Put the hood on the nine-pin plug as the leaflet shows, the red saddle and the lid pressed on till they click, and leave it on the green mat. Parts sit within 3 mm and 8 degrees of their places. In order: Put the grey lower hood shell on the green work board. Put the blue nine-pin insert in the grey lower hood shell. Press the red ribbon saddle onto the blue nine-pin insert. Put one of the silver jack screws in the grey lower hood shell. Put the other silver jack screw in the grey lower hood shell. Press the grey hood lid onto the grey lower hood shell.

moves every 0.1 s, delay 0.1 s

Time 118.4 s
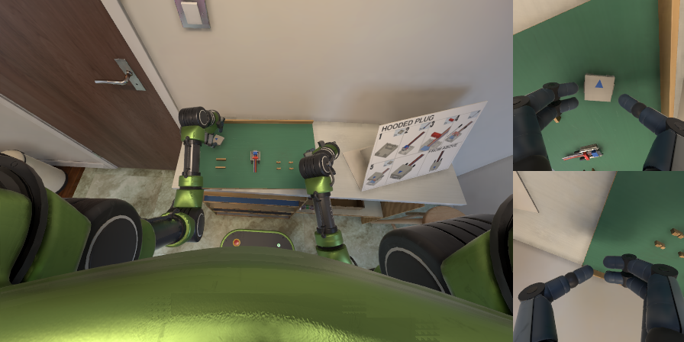C567 R560678349504584555411528463012t500485629i512514630m488514631e557654228 L453691372501600502541498591052t500535633i512466634m488466634e444653271

L500517500
L500513499
L500509499
L500505499
L500503499
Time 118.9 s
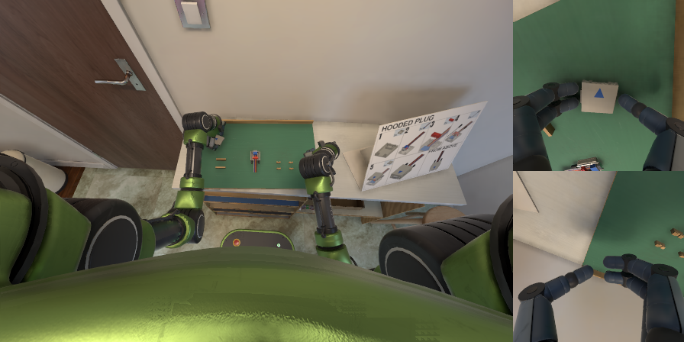C567 R560678349504584555411528463012t500485629i512514630m488514631e557654228 L453697373500600501541499591052t500535633i512466634m488466634e444653270

hold
Lt500495497i500505497m500505497
hold
hold
Lt500501500i500498500m500498500
Lt500497499i500501500m500501500
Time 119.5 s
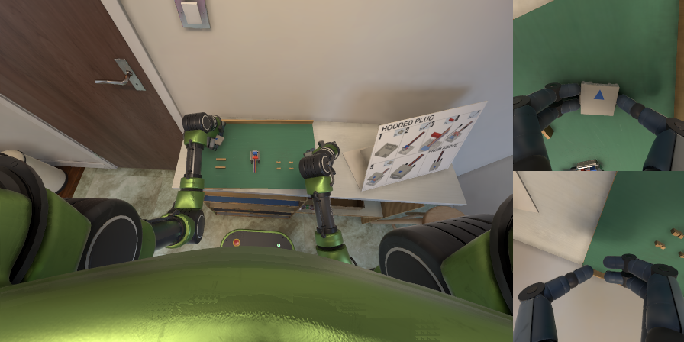C567 R560678349504584555411528463012t500485629i512514630m488514631e557654228 L453698373500600501541499591045t500532630i512469631m488469631e444653270

Lt500492497i500505499m500505499
Lt500489496i500508498m500508498
Lt500491497
Lt500489495i500511496m500511496
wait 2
L500496499
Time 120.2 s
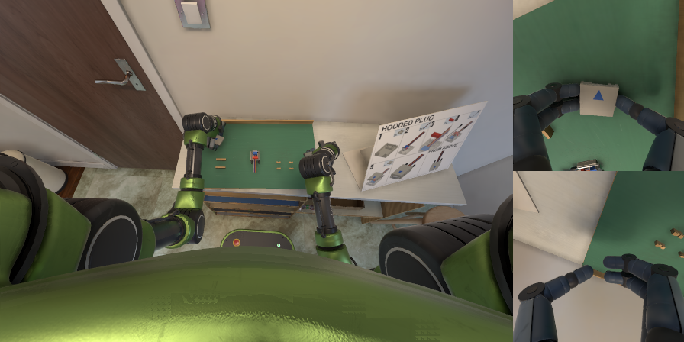C567 R560678349504584555411528463012t500485629i512514630m488514631e557654228 L453698373500600502541499591042t500530629i512470631m488470631e444653270

L500492499
L500484499
L501477499502500500500
L505472496514504499500
L511471492527510499500
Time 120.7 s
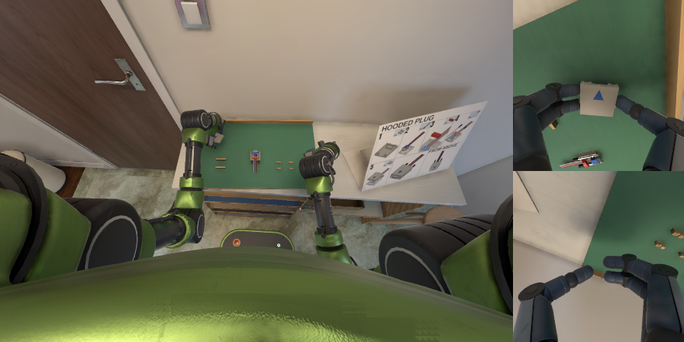C567 R560678349504584555411528463012t500485629i512514630m488514631e557654228 L453692373500600503542497591042t500530629i512470631m488470631e444653270

L524473483539518499500
L537475477543526500500
L550481471536535504500
L560487468525542509500
L567497468510547514500
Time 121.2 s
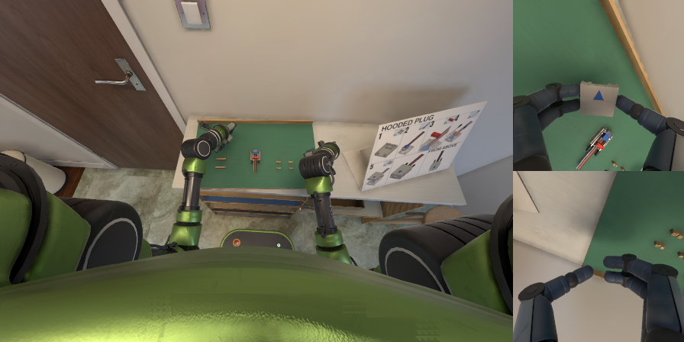C567 R560678349504583555411528463012t500485629i512514630m488514631e557654229 L468682366509586550569458559042t500530629i512470631m488470631e443655245

L570507470497549518500
L563518475479544521500
L551525481466536523500
L533525488463525522500
L518521494468516518500
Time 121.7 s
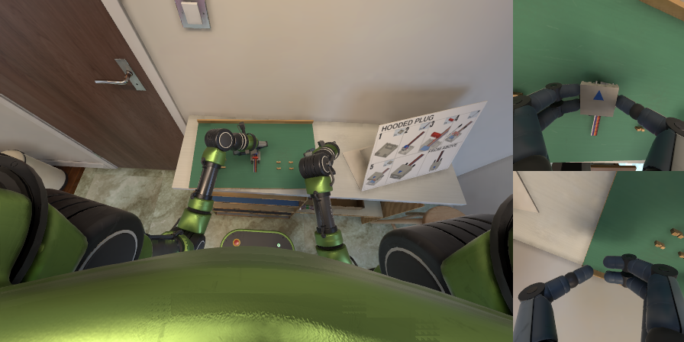C567 R560678349504584555411528463012t500485629i512514630m488514631e557654229 L494688355511596524599487508042t500530629i512470631m488470631e445655255

L508513497479508512500t500490496
hold
L500501498496501502500
hold
L500499499
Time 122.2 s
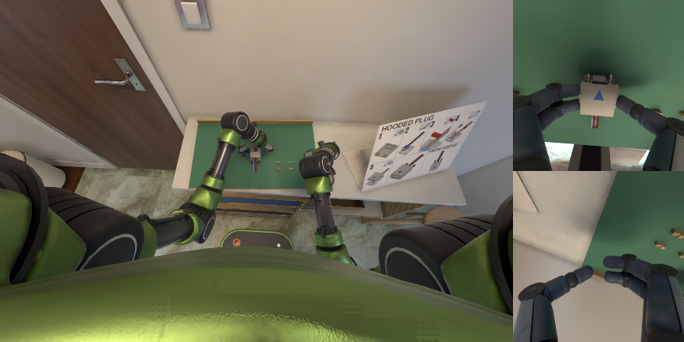C567 R560678349504584555411528463012t500485629i512514630m488514631e557654228 L497693353498600500600502499042t500530629i512471631m488470631e451652272

hold
L501501500500501501500
L501505499500501505500
L501507499499501507500
L501507498500500507500
